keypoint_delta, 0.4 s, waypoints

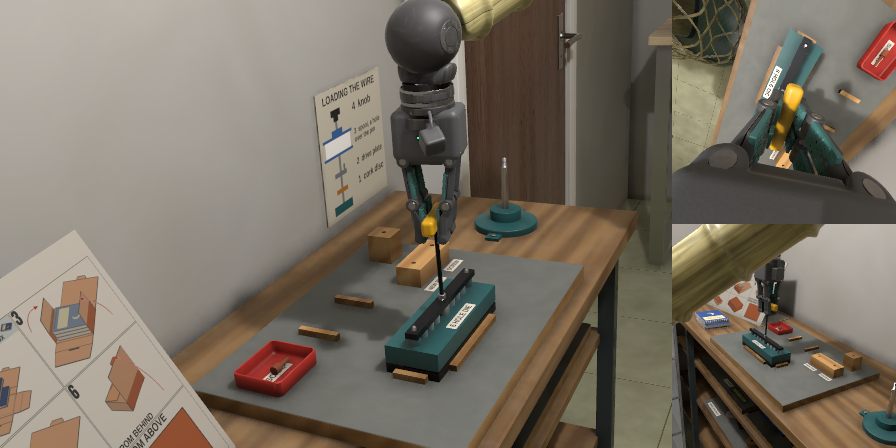R 86 385 981, 0 100 -1, -94 1 33, 15. Base. Camera 568, -3 36 93, 100 10 0

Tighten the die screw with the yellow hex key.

R501501499479501497517500504 B500500500
